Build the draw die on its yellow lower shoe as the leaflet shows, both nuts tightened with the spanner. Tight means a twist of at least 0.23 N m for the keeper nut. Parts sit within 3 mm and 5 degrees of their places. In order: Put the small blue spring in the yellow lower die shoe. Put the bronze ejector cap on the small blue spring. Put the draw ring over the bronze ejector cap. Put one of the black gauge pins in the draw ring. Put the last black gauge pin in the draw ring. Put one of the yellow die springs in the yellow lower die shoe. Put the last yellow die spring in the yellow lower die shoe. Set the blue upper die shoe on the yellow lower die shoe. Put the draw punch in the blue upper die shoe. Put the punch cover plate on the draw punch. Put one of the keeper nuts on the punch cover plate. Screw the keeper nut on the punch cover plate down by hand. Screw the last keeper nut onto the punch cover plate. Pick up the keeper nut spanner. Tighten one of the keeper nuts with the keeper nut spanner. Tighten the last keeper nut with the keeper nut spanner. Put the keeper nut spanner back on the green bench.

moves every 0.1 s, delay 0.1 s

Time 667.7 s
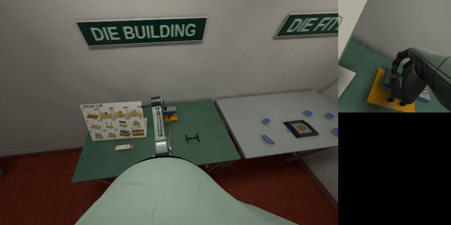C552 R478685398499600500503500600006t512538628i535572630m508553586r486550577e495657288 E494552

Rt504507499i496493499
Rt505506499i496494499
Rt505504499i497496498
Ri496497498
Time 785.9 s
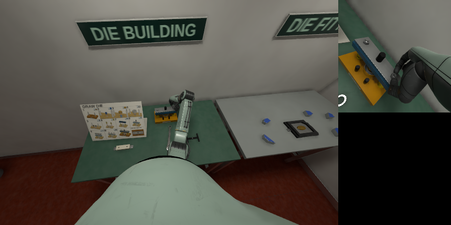C552 R512685404500600499451501587006t522538628i525574631m508554576r487552568e514650299 E494552

Rt500490502i498512499m500500507r500499506
Rt500495500i498509499m500500507r500499506
Ri499503500m500500507r500499506
Ri499498500m500499506r500498505
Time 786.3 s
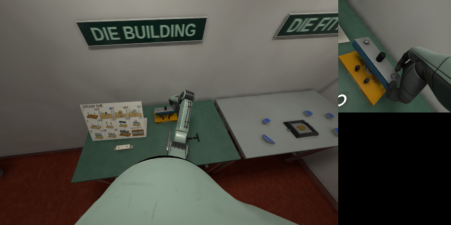C552 R512685404500600499451501587020t522530629i523585630m508553583r487551574e514650299 E494552

Rm500499505r500498505
hold
hold
hold
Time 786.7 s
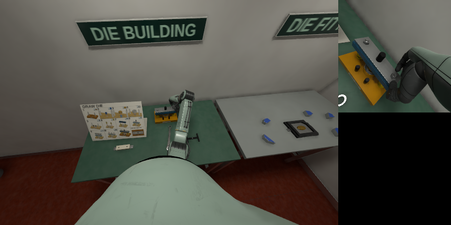C552 R512685404500600499451501587018t522530628i523583630m508552589r487548579e514650299 E494552

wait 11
R500500500500499500500
hold
R500500500500499500500
hold
R500500500500499500500
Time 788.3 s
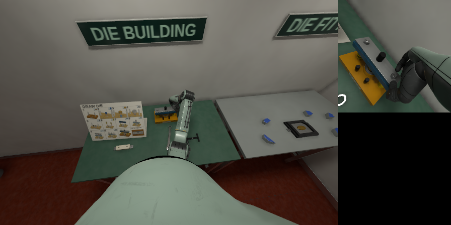C552 R512685404500600499450501586018t522530628i523583630m508552589r487548579e514650300 E494552

hold
R500500500500499500500
hold
R500500500500499500500
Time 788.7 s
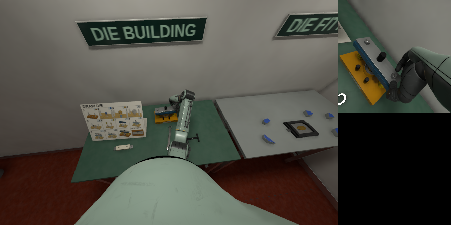C552 R512685404500600499449501586018t522530628i523583630m508552589r487548579e514650300 E494552

hold
R500500500500499500500
hold
Ri500500501
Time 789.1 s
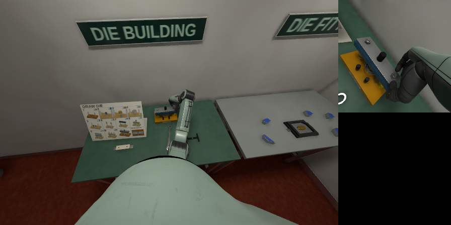C552 R512685404500600499447501585018t522530628i523583630m508552589r487548579e514649300 E494552

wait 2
Rt500501500i500498500
Ri500499500
Rt501503499i501497499m500500498r500500498
Rt501504499i501496499m500500496r500500496
R500500500
Rm500500496r500500496
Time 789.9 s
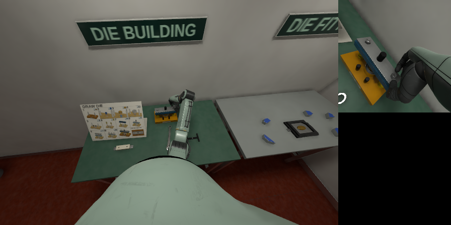C552 R512685404500600499447501585014t522533628i524580630m508552587r487548578e514649300 E494552

R500498500t499498501i499501501m500500504r500500504
R500490500t499499501
R500482499500501500500
R499480495500506500500
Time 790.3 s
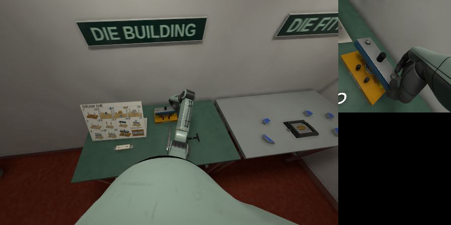C552 R512682404500600499447501585013t522533628i523579631m508552589r487548579e514649301 E494552

R498484490500511500500
R498488487501514500500
R497492485501516500500
R497495485501517500500
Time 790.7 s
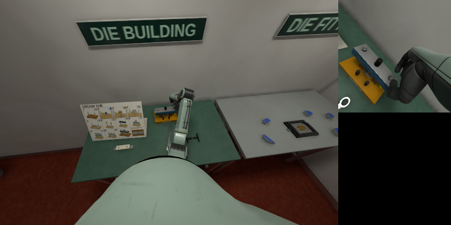C552 R512676400500600500460500592013t522534629i523579631m508552589r487548580e513652296 E494552

R498497485500516500500
R497500486500516500500
R497503486500515500500
R498506489500512500500
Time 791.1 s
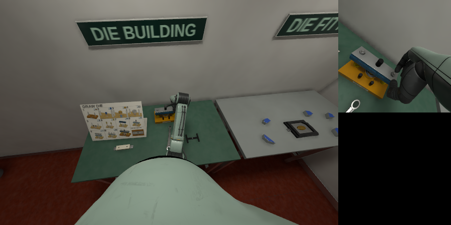C552 R510675393499600502488498599013t522534629i523579631m508552589r487548580e508658286 E494552

R499508493501508500500
R500506496500504500500
hold
hold
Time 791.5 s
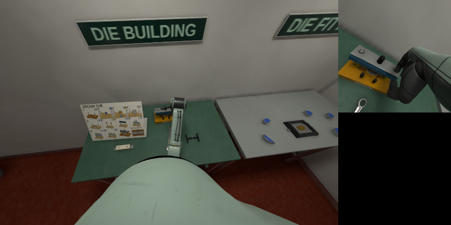C552 R510677390499600502499498600013t522534629i523579631m508552589r487548580e506660283 E494552

hold
R499495500e500495500
R499487500e499487499
R500480500e500481500
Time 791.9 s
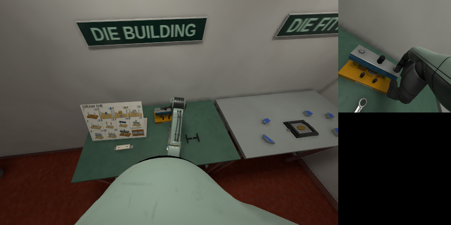C552 R510677390499600502499498600013t522534629i523579631m508552589r487548580e506659283 E494552

R500476500e500479501
R500474500e500479502
R500477500e500480501
R500481500e500481499
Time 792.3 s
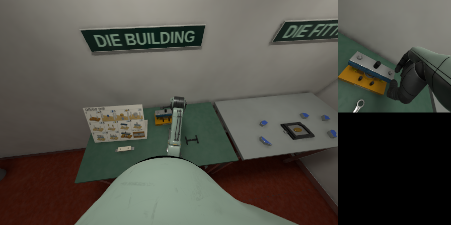C552 R510675390499600502499498600013t522534629i523579631m508552589r487548580e506658284 E494552

R500485500e500481498
R500491500e499485496
hold
hold
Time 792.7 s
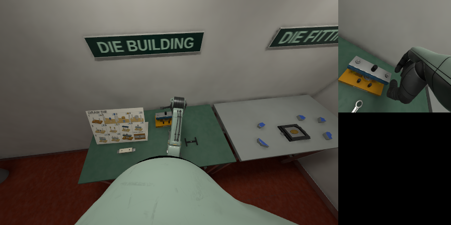C552 R510677390499600502499498600013t522534629i523579631m508552589r487548580e506660283 E494552

hold
hold
R500500499500501500500
R500503496501504500500
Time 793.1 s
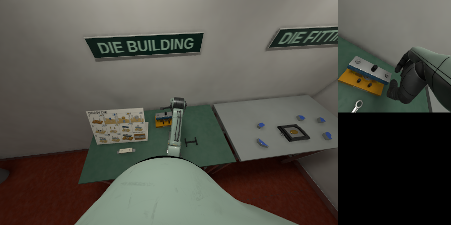C552 R510677390499600502499498600013t522534629i523579631m508552589r487548580e506660282 E494552

R499507493501508500500
R497511489500513500500
R497515486500516499500
R497516484501517499500
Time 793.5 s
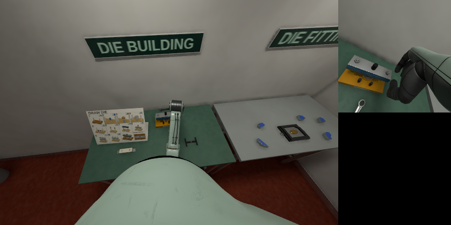C552 R509680387499600503511497599013t522534629i523579631m508552589r487548580e504662278 E494552

R497516484501517499500
R497516484501517499500
R497516484501518500500
R497517485501518500500
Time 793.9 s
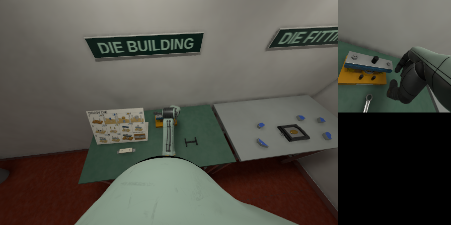C552 R508688379501600504540495591013t522534629i523579631m508552589r487548580e501665266 E494552

R497517485500517499500
R497517484500517499500
R497517485501517499500
R497517484500517499500
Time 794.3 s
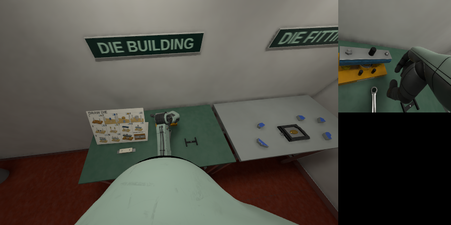C552 R507696372503600505563494577013t522534629i523579631m508552589r487548580e499666261 E494552

R497517484500518499500
R497517485500518499500
R497517485500517499500
R497518485500517499500
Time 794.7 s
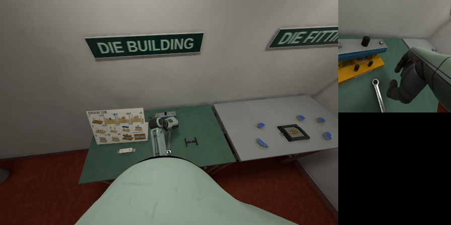C552 R506704365506600505582492557013t522534629i523579631m508552589r487548580e498667259 E494552

R497518485500517499500
R497518485500517499500
R496518485500518499500
R497519485500518499500
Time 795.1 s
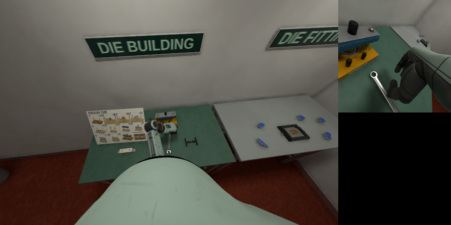C552 R505712358509600504594490533013t522534629i523579631m508552589r487548580e496666260 E494552

R497520485499517500500
R497521485499517500500
R497522486499517499500
R498520489499513499500
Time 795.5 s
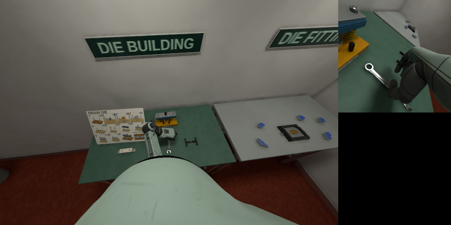C552 R503721351511599501599489506013t522534629i523579631m508552589r487548580e494666263 E494552

R498517493500509500500
R499510496500505500500
R500503498
hold
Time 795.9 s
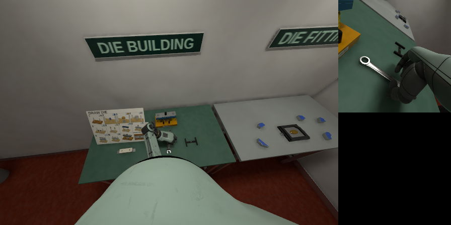C552 R503727348512599500599488494013t522534629i523579631m508552589r487548580e494665265 E494552

hold
R500504500
R500509500
R500511500
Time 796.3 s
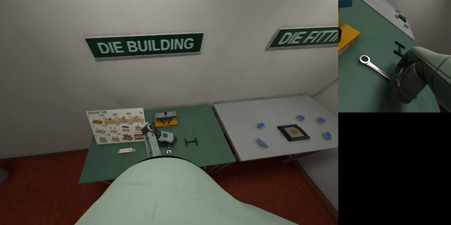C552 R503729348511599500599489494013t522534629i523579631m508552589r487548580e494665265 E494552

R500510500
R500505500
hold
Rt501499501
hold
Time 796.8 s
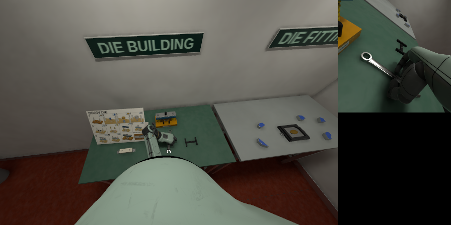C552 R503731348511599500599489494012t522534628i523579631m508552589r487548580e494665265 E494552

Rt500501501i500498500
Rt501504501i501495500
Rt500504501
Ri500495500
Ri500495500
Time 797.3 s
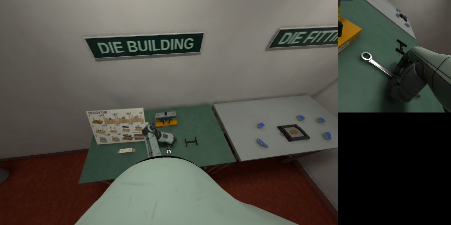C552 R503731348511599500599489494007t522538628i524575631m508552589r487548580e494665265 E494552

Rt500501500i500495500
Rt500502501i501495500
Rt500499500i500500499
R501502500t500500499i500498498m500500499r500500499
Rt501501499i501496498m500500496r500500496
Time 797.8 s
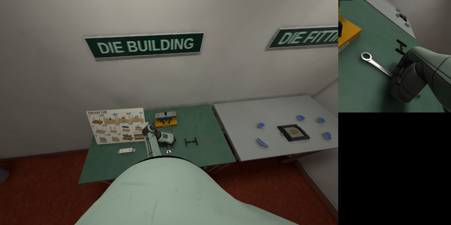C552 R503732348511599500599489494004t522538628i524571630m508552589r487548580e494665266 E494552

R500502499
Rt501503500m500500496r500500496
R500502500m500500496r500500497
R500503500m500500496r500500497
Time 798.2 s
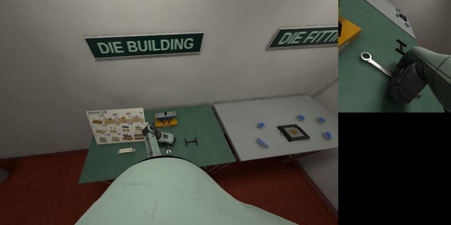C552 R503732348511599500599489494003t523538628i525570630m508552585r487549575e493665265 E494552

Rm500500496r500500497
Rm500500496r500501497
hold
Rm500501498r500501498
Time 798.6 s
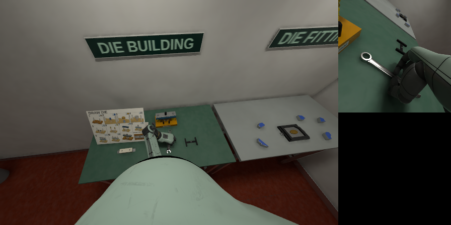C552 R503732348511599500599489494003t522539628i525570630m508553579r487549571e494665266 E494552

hold
R500502500r500501498
R500498500
R500494500
R500490500
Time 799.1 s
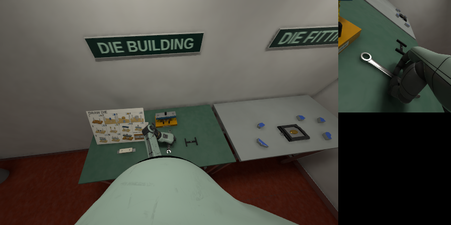C552 R503731348511599500599489495004t523539628i525570631m508553578r487550569e494665265 E494552

R500488500t500504499i500496499
R501487500
R502485499500499500500
R506483500500494500500
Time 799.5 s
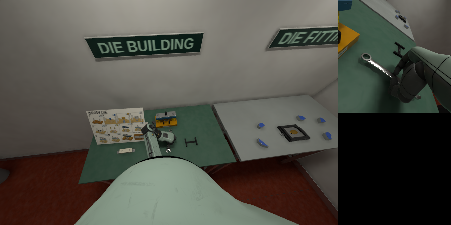C552 R503725348511599500599489495003t523539629i524570632m508553578r487551569e494666264 E494552

R511482500500489500500
R515484499500485500500
R516486499500483500500
R517489499500483500500
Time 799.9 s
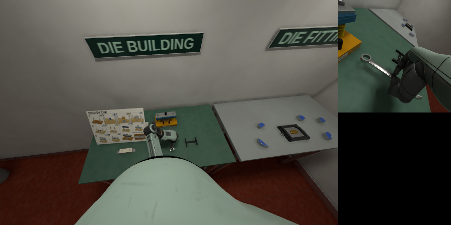C552 R509718348510599502598489517003t523539629i524570632m508553578r487551569e498667255 E494552

R518491500500482499500
R518492500501482499500
R517493499501482500500
R518495499501482500500
